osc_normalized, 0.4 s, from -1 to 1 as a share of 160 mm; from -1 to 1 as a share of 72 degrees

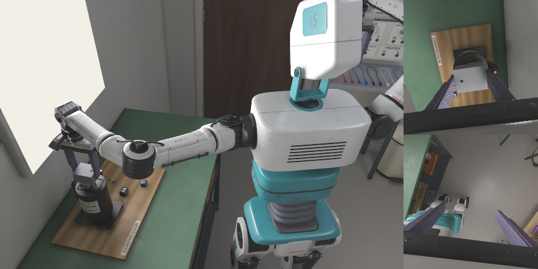R 305 -214 535, 0 0 -100, 0 -100 0, 128. L 109 734 254, 0 1 -100, 32 95 1, 71. Base. Camera -724 406 1090, 76 -8 -64, -10 -99 0

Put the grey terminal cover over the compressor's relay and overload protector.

[0.000, 0.000, 0.000, 0.000, 0.000, 0.000, -1.00, 0.001, 0.003, -0.151, 0.007, 0.005, 0.000, -0.06, 0.000, 0.000, 0.000]
